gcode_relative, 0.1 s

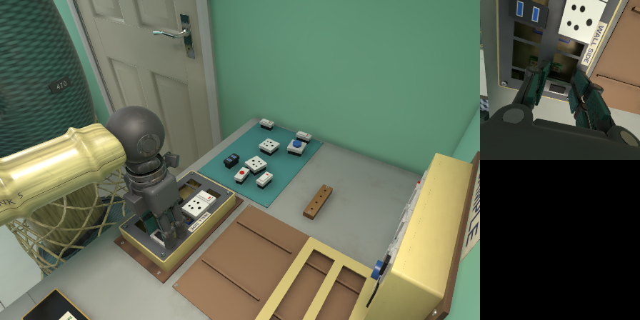R 630 -210 843, 0 -1 -100, 97 -26 0, 43. Camera 924 -485 1321, -31 70 -64, 93 37 -4

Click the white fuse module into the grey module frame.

G91 G1 X0.0 Y0.0 Z-4.0 A0.0 B0.0 C0.0 S32.9
